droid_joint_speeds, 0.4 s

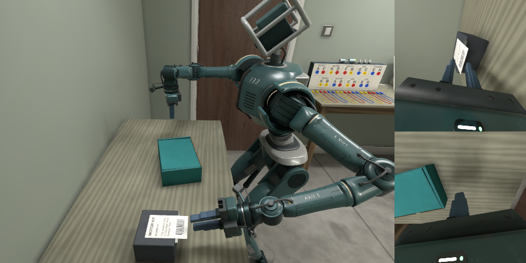R joints 82 30 -73 101 86 -104 63, 447 -101 152, -1 0 -100, 11 -99 0, 0. L joints 115 128 -138 119 -15 4 -13, 380 475 92, 96 -9 -26, -25 2 -97, 25. Torso joints 349. Base. Camera 431 915 635, -9 -87 -49, -100 9 2

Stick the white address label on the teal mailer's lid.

[0.00, 0.00, 0.00, 0.00, 0.00, 0.00, 0.00, 1.00, 0.22, -0.12, -0.19, -0.09, 0.01, -0.08, 0.00, 0.88, 0.000, 0.000, 0.000, 0.000]
